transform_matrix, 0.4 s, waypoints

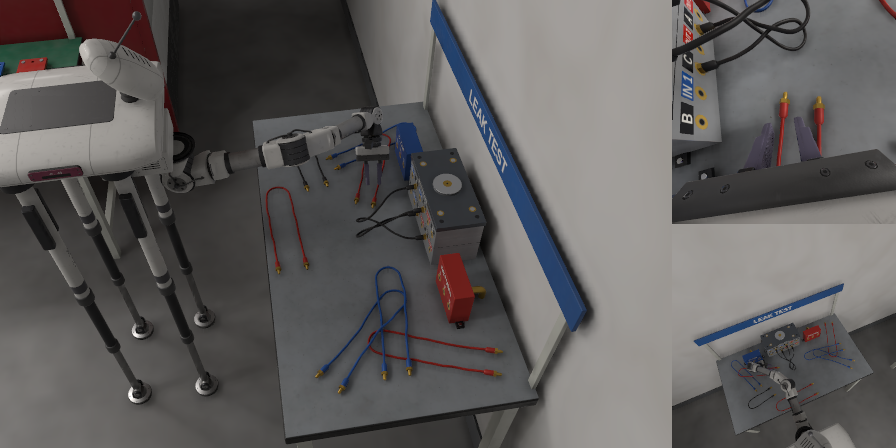R 865 34 59, -7 -64 -77, -100 10 1, 29. Base. Camera 518 -1439 1621, 9 64 -76, 99 -16 -2
matrix: -0.071 -0.995 -0.068 0.865 -0.765 0.098 -0.636 0.034 0.640 0.007 -0.769 0.059; gripper: 0.029
base: 0.000 0.000 0.000

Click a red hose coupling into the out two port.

matrix: -0.076 -0.995 -0.064 0.862 -0.764 0.100 -0.638 0.019 0.641 0.000 -0.768 0.051
